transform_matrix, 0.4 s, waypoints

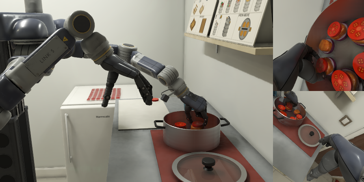R 358 -333 271, 0 0 -100, 99 17 0, 96, tips 15 -12 123, 21 106 124, 4 106 125, -13 107 122, -28 104 102. L 658 19 63, 20 28 -94, -81 59 0, 28, tips 14 -16 125, 15 -75 125, 6 -44 68, -10 -41 61, -22 -40 55. Base. Camera 358 -1072 490, 4 97 -25, 100 -5 -2
right matrix: -0.172 0.985 0.001 0.358 0.985 0.172 0.000 -0.333 0.000 0.001 -1.000 0.271; gripper: 0.096; thumb: 0.015 -0.012 0.123; index: 0.021 0.106 0.124; middle: 0.004 0.106 0.125; ring: -0.013 0.107 0.122; little: -0.028 0.104 0.102
left matrix: -0.552 -0.810 0.198 0.658 -0.759 0.587 0.281 0.019 -0.344 0.005 -0.939 0.063; gripper: 0.028; thumb: 0.014 -0.016 0.125; index: 0.015 -0.075 0.125; middle: 0.006 -0.044 0.068; ring: -0.010 -0.041 0.061; little: -0.022 -0.040 0.055
base: 0.000 0.000 0.000

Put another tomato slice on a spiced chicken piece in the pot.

right matrix: -0.172 0.985 0.002 0.358 0.985 0.172 0.000 -0.333 0.000 0.002 -1.000 0.271
left matrix: -0.552 -0.810 0.199 0.658 -0.759 0.586 0.282 0.019 -0.345 0.004 -0.939 0.061; gripper: 0.033; thumb: 0.014 -0.013 0.125; index: 0.015 -0.079 0.125; little: -0.021 -0.040 0.055
